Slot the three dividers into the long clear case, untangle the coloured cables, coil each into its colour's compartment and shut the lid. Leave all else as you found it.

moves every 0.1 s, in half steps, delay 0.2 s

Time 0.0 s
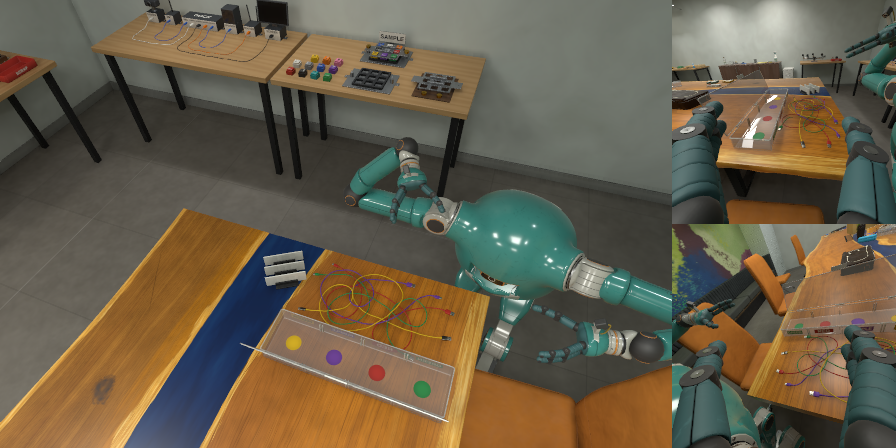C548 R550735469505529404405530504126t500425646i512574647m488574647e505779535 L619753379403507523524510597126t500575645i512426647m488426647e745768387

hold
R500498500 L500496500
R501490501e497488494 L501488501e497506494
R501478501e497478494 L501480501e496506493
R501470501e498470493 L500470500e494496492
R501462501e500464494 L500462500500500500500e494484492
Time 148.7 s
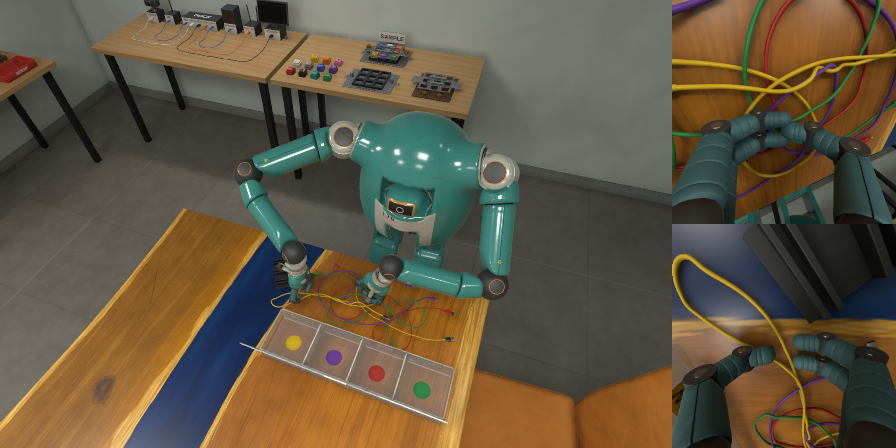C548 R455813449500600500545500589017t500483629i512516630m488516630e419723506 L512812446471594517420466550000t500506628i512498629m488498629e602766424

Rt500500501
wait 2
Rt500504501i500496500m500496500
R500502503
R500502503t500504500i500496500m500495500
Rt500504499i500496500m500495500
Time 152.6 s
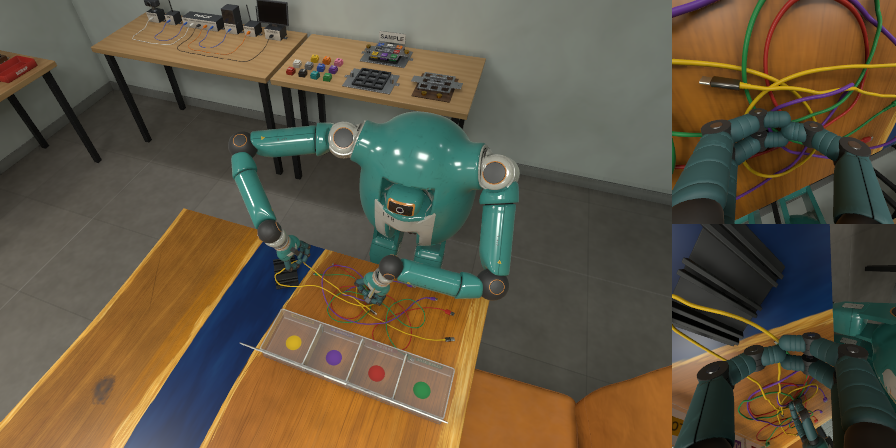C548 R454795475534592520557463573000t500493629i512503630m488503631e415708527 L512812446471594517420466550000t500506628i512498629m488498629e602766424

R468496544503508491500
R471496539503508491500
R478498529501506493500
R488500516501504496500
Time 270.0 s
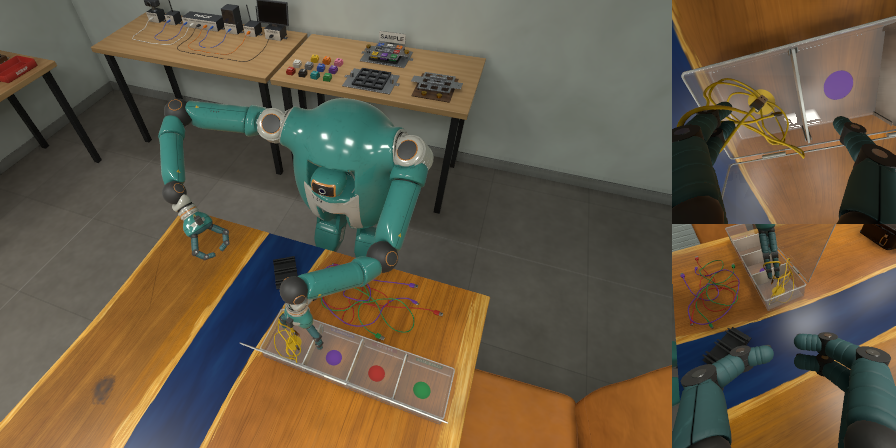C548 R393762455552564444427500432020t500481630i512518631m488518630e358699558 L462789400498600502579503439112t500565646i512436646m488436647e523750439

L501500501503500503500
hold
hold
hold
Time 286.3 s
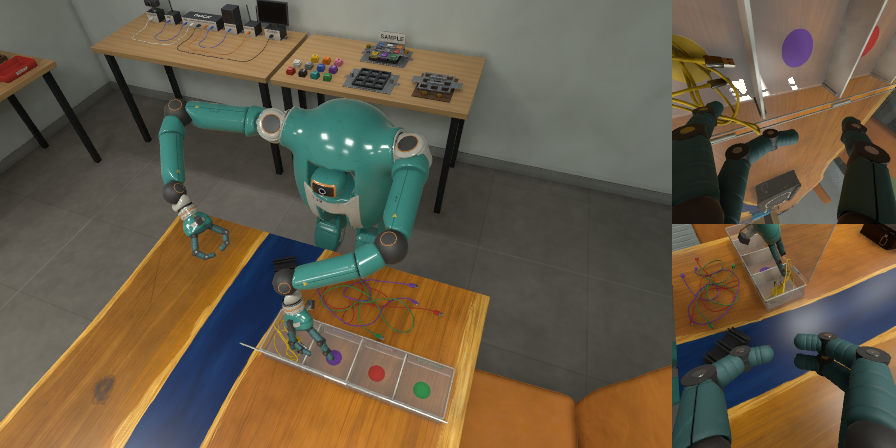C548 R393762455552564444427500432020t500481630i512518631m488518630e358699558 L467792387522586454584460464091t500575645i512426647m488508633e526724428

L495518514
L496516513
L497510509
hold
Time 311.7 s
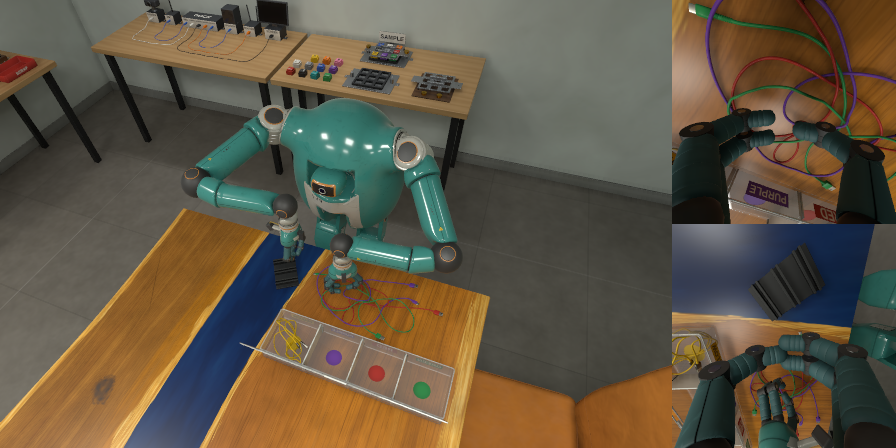C548 R452778464499600500537500593000t500495629i512503630m488504630e383717491 L493805447500600500600500509016t500517629i512484631m488484631e568745434

L500520500
hold
hold
hold
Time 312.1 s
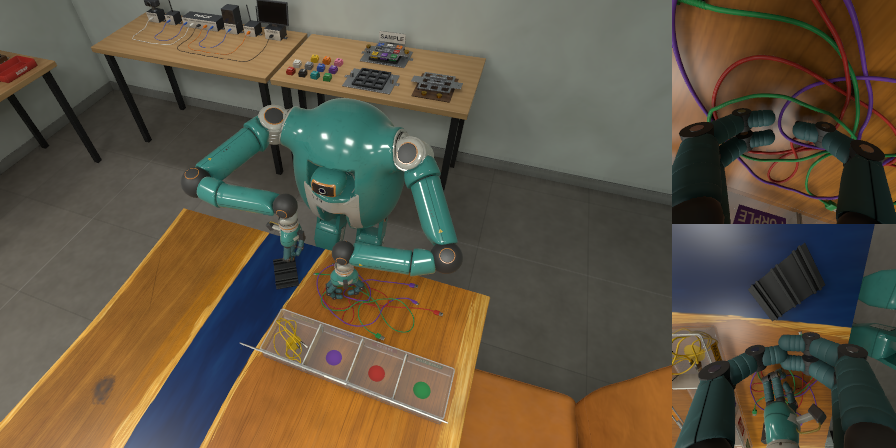C548 R452778464499600500537500593000t500495629i512503630m488504630e383717491 L494812447500600500600500509016t500517629i512484631m488484631e568747436

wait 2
L500502500
L500504500
L499506501
L499508501
L500508500
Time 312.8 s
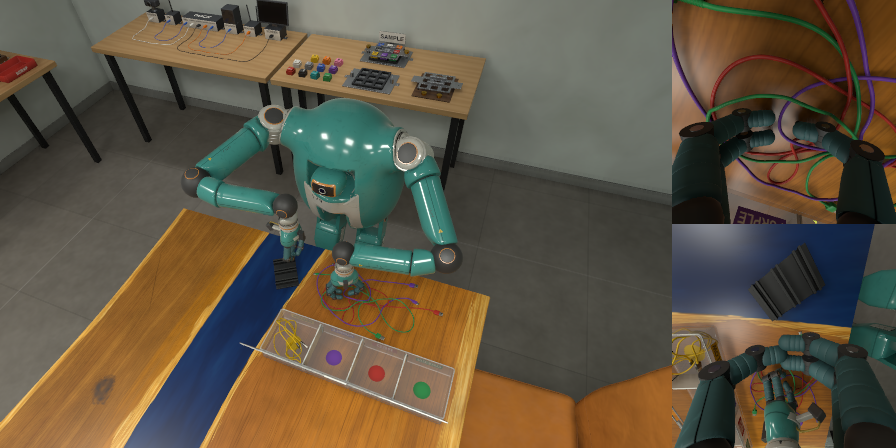C548 R452778464499600500537500593000t500495629i512503630m488504630e383717491 L494812447500600500600500509016t500517629i512484631m488484631e568748436

L501508499
L500508500
L500500500
hold
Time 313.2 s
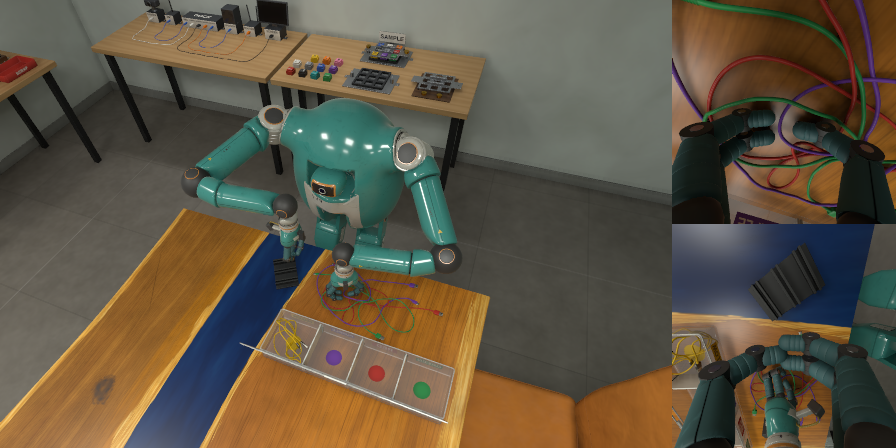C548 R452778464499600500537500593000t500495629i512503630m488504630e383717491 L494813447499600500600501509016t500517629i512484630m488484630e568748436

hold
hold
hold
hold
Lt500501501
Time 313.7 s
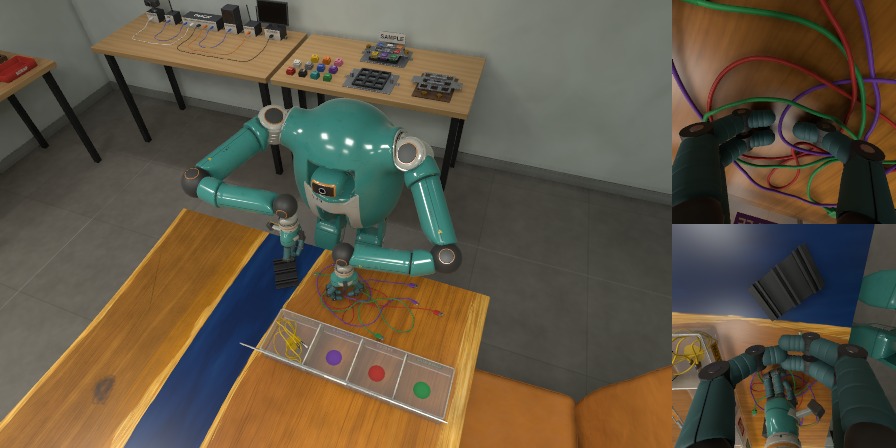C548 R452778464499600500537500593000t500495629i512503630m488504630e383717491 L494813447500600500600500509016t500517629i512484630m488484631e568748436

Lt500497501i500503500m500503500
Lt500495500i500505500m500505500
hold
L500502500t500496500i500505500m500505500
Lt500497500i500505500m500505500
Lt500497500i500505500m500505500
Lt500497500i500505500m500505500
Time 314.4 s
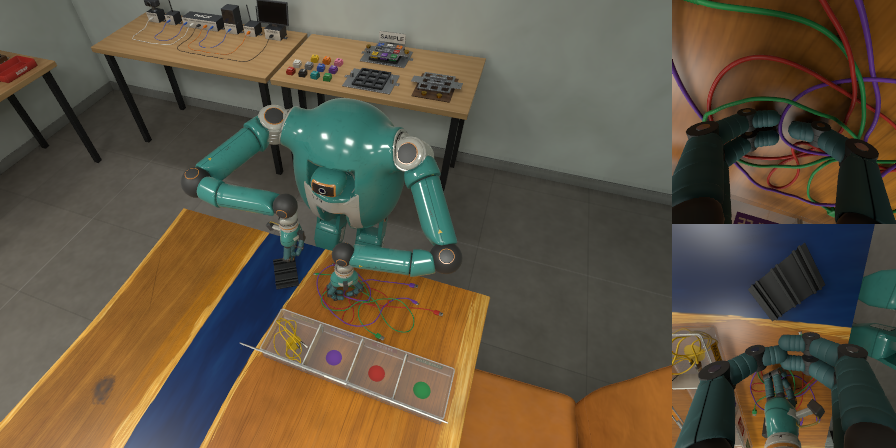C548 R452778464499600500537500593000t500495629i512503630m488504630e383717491 L494813447500600500600500509006t500512629i512489630m488489631e568748436

Lt500496500i500505500m500505500
Lt500496500i500505500m500505500
Lt500496500i500505500m500505500
Lt500501500i500506500m500505500
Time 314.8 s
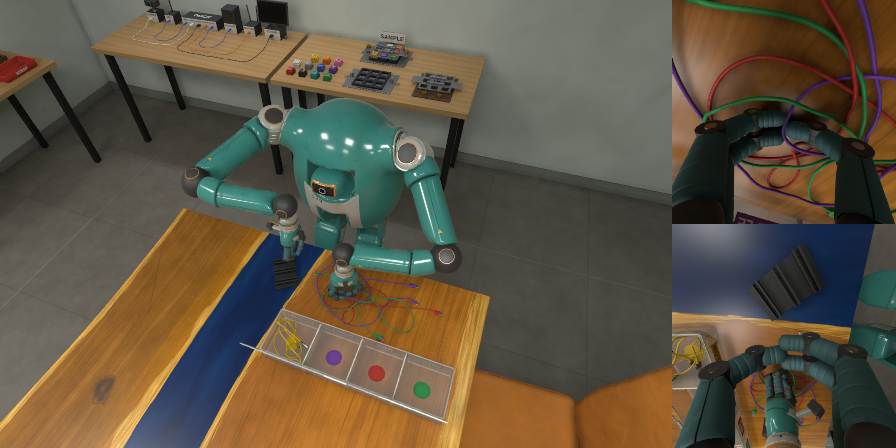C548 R452778464499600500537500593000t500495629i512503630m488504630e383717491 L494813447499600500600501509000t500509630i512495631m488495631e568748436

Lt500498498i500502498m500502498
Lt500495497i500504497m500504497
L503502500t500492496i500504497m500504497
hold
L500500500t500494497
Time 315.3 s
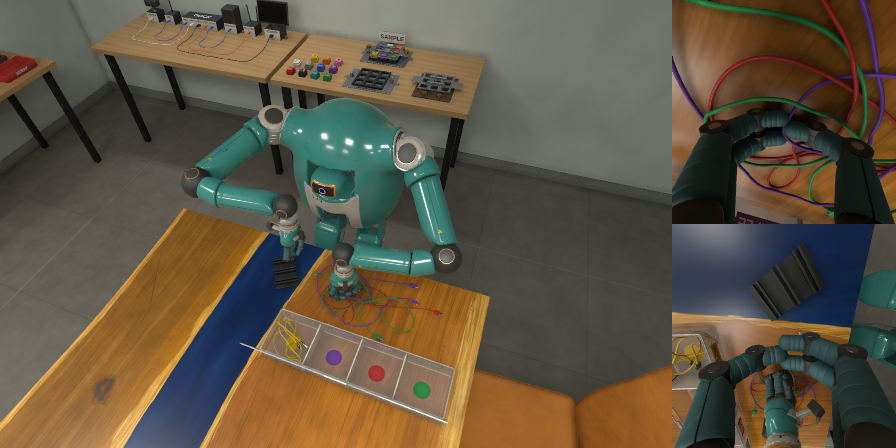C548 R452778464499600500537500593000t500495629i512503630m488504630e383717491 L494813447500600500600500509000t500508629i512496631m488497631e568748436

hold
hold
L500502500
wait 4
L497488494
L496476487501500499500
L493474476506500506500
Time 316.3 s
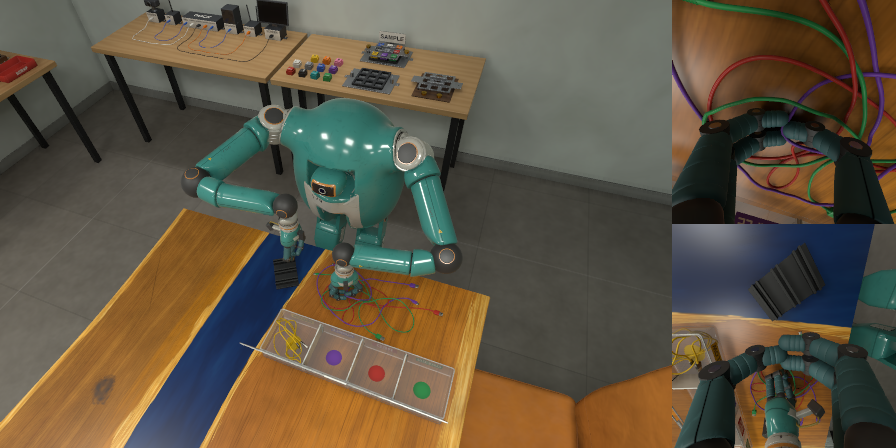C548 R452778464499600500537500593000t500495629i512503630m488504630e383717491 L494813447500600500600500509000t500508629i512496631m488497631e568748436

L490478468510500515500
L489480459513500521500
L489482456514500522500
L488482455513500524500
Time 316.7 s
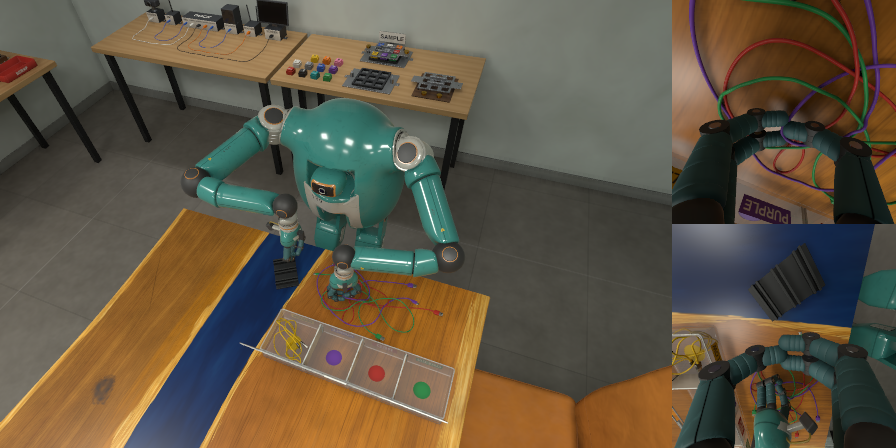C548 R452778464499600500537500593000t500495629i512503630m488504630e383717491 L492808441493600505599507509000t500508629i512496631m488497631e572744435

L485482455515500525500
L487482454515500525500
L489484456514500522500
L492486465510500518500
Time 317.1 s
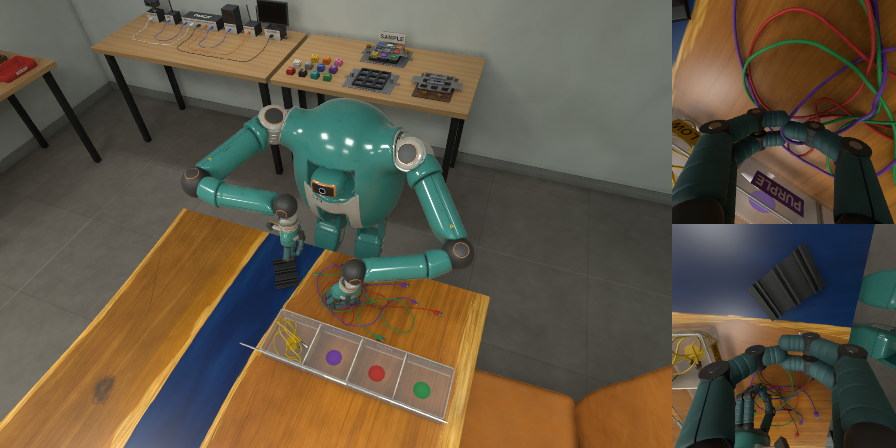C548 R452778464499600500537500593000t500495629i512503630m488504630e383717491 L488804431475595516597524511000t500508629i512496631m488497631e577742436

L493490476507500513500
L496496487
hold
hold
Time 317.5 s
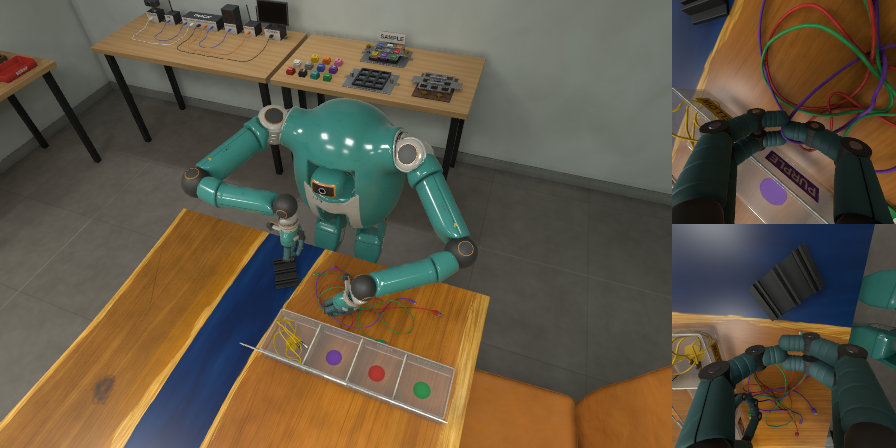C548 R452778464499600500537500593000t500495629i512503630m488504630e383717491 L486801425464590523593534513000t500508629i512496631m488497631e577743437

hold
hold
hold
hold
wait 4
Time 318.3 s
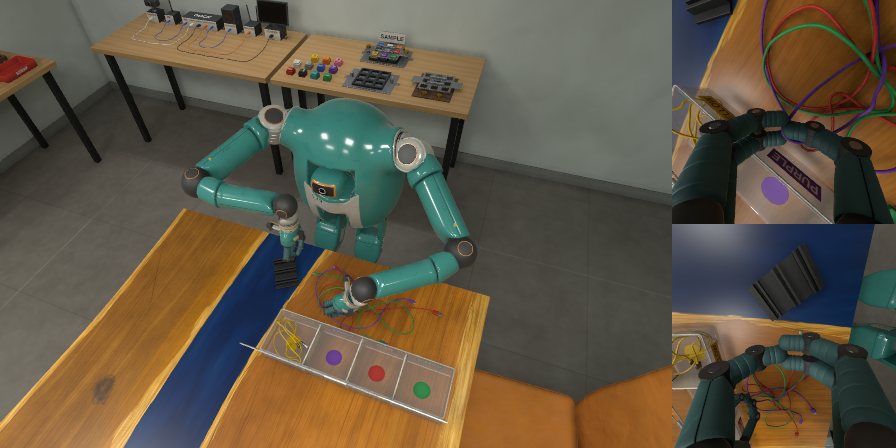C548 R452778464499600500537500593000t500495629i512503630m488504630e383717491 L486801424464590523593534513000t500507629i512496631m488497631e577743437

hold
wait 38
L496504504497500497500
L493510507494500492500t500501498i500497499m500497499
L489514511493500487500t500513500i500485500m500484500
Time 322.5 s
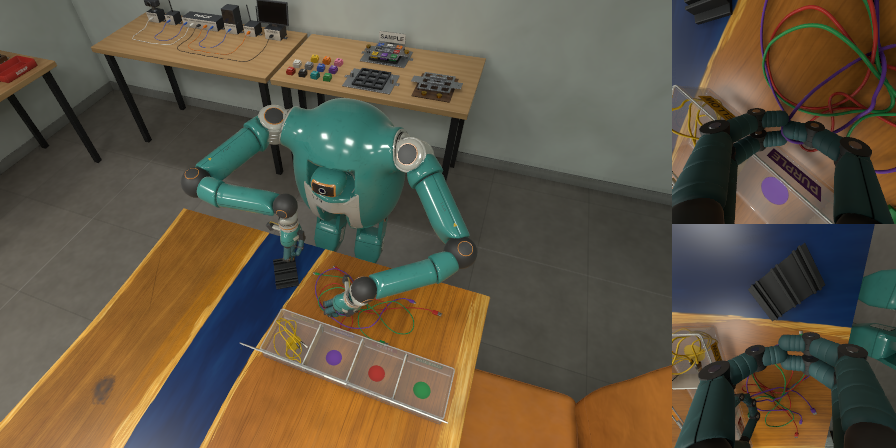C548 R452778464499600500537500593000t500495629i512503630m488504630e383717491 L486801425464591522593533513000t500507630i512496630m488497631e577743437

L486516514490500485500t500520501i500477501m500477501
L486518517490500485500t500520502i500479501m500478501
L487516513491500486500t500512501m500487500
L492512509494500489500
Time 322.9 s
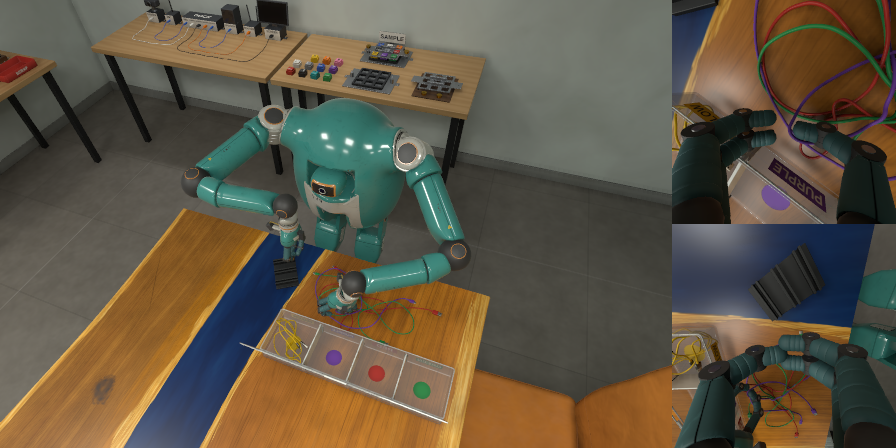C548 R452778464499600500537500593000t500495629i512503630m488504630e383717491 L484805427474595516596524511030t500524630i512477631m488478631e571743435

L494508506496498493500
Lt500500499
hold
hold
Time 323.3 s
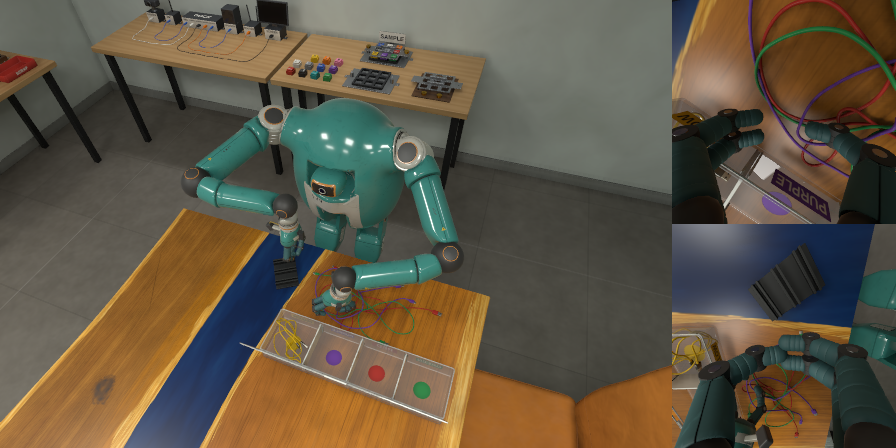C548 R452778464499600500537500593000t500495629i512503630m488504630e383717491 L482807429480597513598519511040t500530630i512472631m488472631e568744434

hold
L501496499
L503494500
L504488499
L506480497
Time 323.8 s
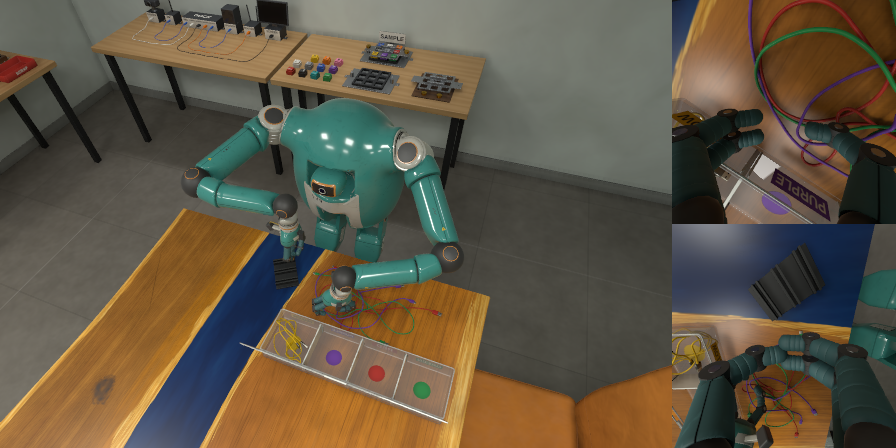C548 R452778464499600500537500593000t500495629i512503630m488504630e383717491 L483806429480597513598519511040t500529629i512472631m488472631e568744434

L507470496
L510464498
L513456496
L511454494
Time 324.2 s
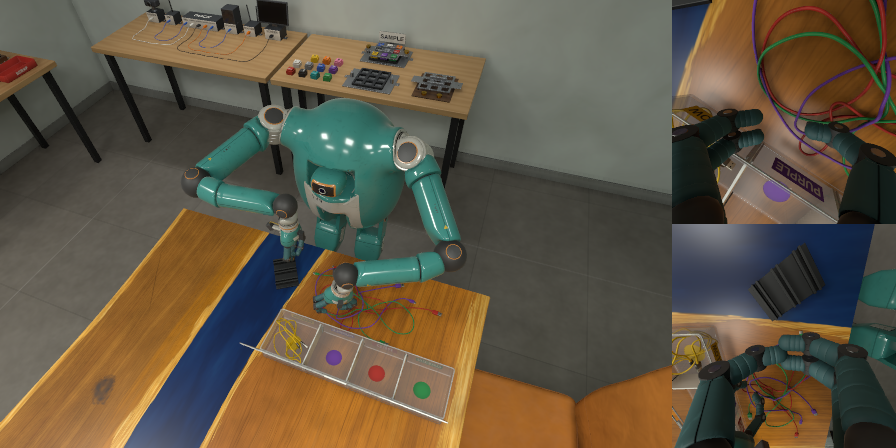C548 R452778464499600500537500593000t500495629i512503630m488504630e383717491 L484800428480597513598519511040t500529629i512472631m488472631e570741433

L508472497
hold
hold
hold
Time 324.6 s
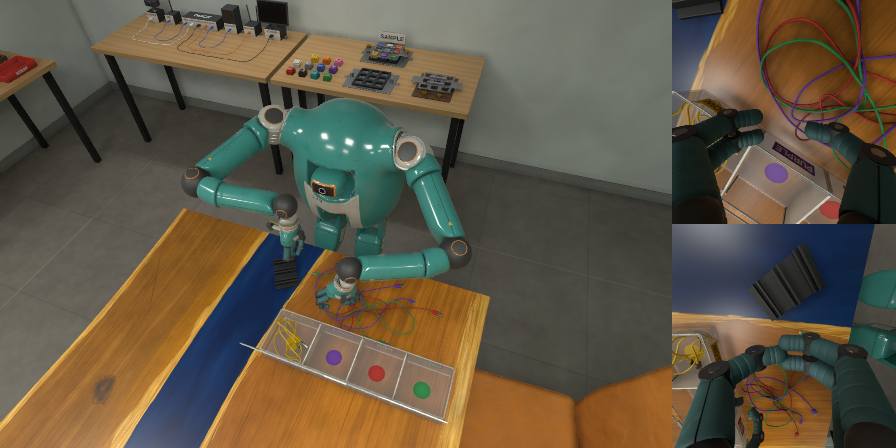C548 R452778464499600500537500593000t500495629i512503630m488504630e383717491 L486794427480597513598519511040t500529629i512472631m488472631e572737432

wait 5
L520484497t500497500i500503500m500503500
R501500499500498500500t500498500i500502500m500502500 L542468494500504500500t500494500i500505500m500505500
R511502494497490500500t500493500i500508500m500507500 L556466491497518503500t500495500i500505500m500505500
R524504487496478499500t500489501i500512500m500512500 L559474491493536507500i500505500m500505500
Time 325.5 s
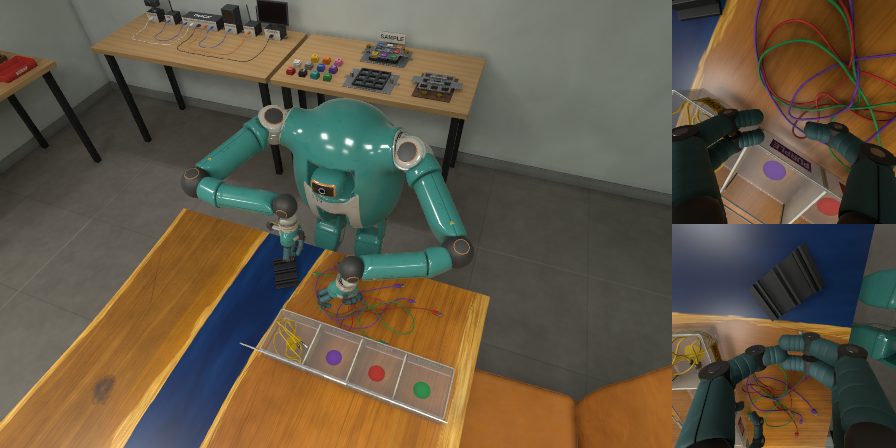C548 R452778464499600500536500593000t500494629i512503630m488504630e383717490 L490791427480597513598519510035t500527629i512474631m488474631e576735433

R539506477493466499500t500490501i500511501 L556482491489556509500t500498500i500505500m500505500
R550506471490454499500m500507500 L551486491486572512500i500505500m500505500
R556508468490448499500 L549492492485578513500t500497500i500505500m500505500e546470519
R556508468489448497500 L549494492483578514500t500497500i500505500m500505500
